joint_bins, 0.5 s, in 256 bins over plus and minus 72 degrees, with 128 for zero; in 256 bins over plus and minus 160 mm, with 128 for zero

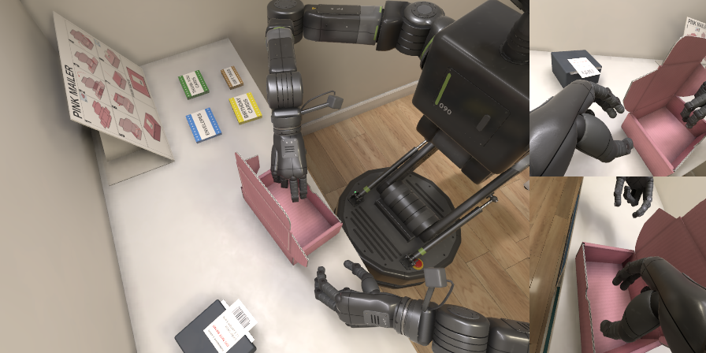R joints 95 47 -77 107 93 -63 2, 493 -95 100, -5 4 -100, 51 86 1, 56, tips 15 11 124, 24 82 126, 6 83 125, -10 40 66, -21 39 59. L joints 94 59 -87 100 118 -32 30, 552 122 128, -17 -79 -59, -98 22 -2, 39, tips 15 -19 125, 23 -74 125, 6 -74 125, -10 -40 66, -21 -39 60. Torso joints 182. Base. Camera 731 202 781, -23 -45 -86, -85 52 -5

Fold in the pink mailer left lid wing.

128 123 126 126 124 128 126 152 128 128 128 128 128 128 128 128 128 128 128 128 128 128 128 110 112 139 102 145 148 122 105 128 128 128 128 128 128 128 128 128 128 128 128 128 128 128 129 128 128 128
